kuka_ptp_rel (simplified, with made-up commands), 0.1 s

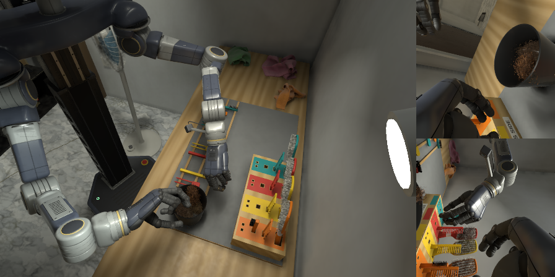R joints 28 47 -29 73 94 -74 -116, 625 -96 252, 72 51 -47, -37 86 35, 34, tips 15 22 124, 23 71 125, 6 71 125, -10 41 66, -21 39 60. L joints 37 74 -84 84 66 -48 -30, 616 93 154, 44 16 -88, -35 94 -1, 20, tips 15 -29 124, 23 -64 125, 6 -64 125, -10 -40 66, -21 -39 60. Torso joints 582. Base. Camera 815 -242 850, -40 49 -78, 75 66 4

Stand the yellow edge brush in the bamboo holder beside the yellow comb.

R: PTP_REL {A1 -0.01, A2 0.09, A3 0.01, A4 0.04, A5 0.00, A6 -0.01, A7 0.13}
L: PTP_REL {A1 1.12, A2 -0.20, A3 0.12, A4 -1.12, A5 5.96, A6 -1.87, A7 -1.81}
L: GRIP(20.1)
SET_torso({t1 -0.9})
